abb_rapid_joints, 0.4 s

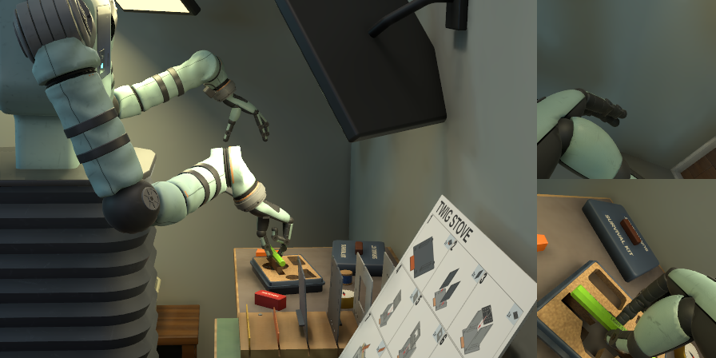R joints 22 10 -52 95 19 -87 76, 394 9 55, 0 0 -100, 98 19 0, 1, tips 13 30 104, 13 49 105, 5 38 53. L joints -7 41 33 101 78 -91 13, 352 557 189, 0 0 -100, -100 -8 0, 81, tips 13 10 103, 18 -89 104, 3 -89 105. Torso joints 357. Camera 286 -1657 568, 6 98 -21, 100 -5 1
T_ROB_R: MoveAbsJ [21.5,10.5,-52.0,95.1,19.3,-86.8,76.1], vmax, fine, tool0;
T_ROB_R: g_MoveTo 1.1;
T_ROB_R: Set_thumb [12.9,29.8,104.1];
T_ROB_R: Set_index [13.3,49.2,104.7];
T_ROB_R: Set_middle [5.5,37.8,52.6];
T_ROB_L: MoveAbsJ [-6.7,41.0,33.0,100.6,78.1,-90.6,12.7], vmax, fine, tool0;
T_ROB_L: g_MoveTo 80.6;
T_ROB_L: Set_thumb [12.7,10.3,103.3];
T_ROB_L: Set_index [17.8,-89.0,104.3];
T_ROB_L: Set_middle [3.5,-89.5,105.3];
Set_torso [357.4];

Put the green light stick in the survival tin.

T_ROB_R: MoveAbsJ [21.3,10.0,-52.2,93.6,18.1,-85.9,76.8], vmax, fine, tool0;
T_ROB_R: g_MoveTo 0.0;
T_ROB_R: Set_thumb [13.9,42.2,99.5];
T_ROB_R: Set_index [15.1,37.9,100.4];
T_ROB_R: Set_middle [5.5,37.8,52.4];
